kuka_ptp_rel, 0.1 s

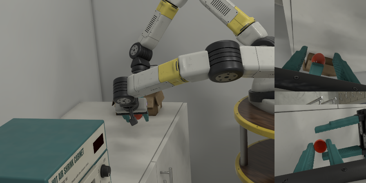R joints 57 33 13 108 38 46 -37, 526 -395 103, 40 50 -77, 48 60 64, 29. L joints -14 79 46 56 -4 62 -92, 541 -378 88, -47 -60 -65, 80 -60 -2, 62. Camera 1251 995 642, -45 -85 -28, -87 48 -8

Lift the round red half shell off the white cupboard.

R: GRIP(27.0)
L: PTP_REL {A1 -0.36, A2 0.53, A3 0.12, A4 -0.93, A5 -0.09, A6 0.74, A7 -0.61}
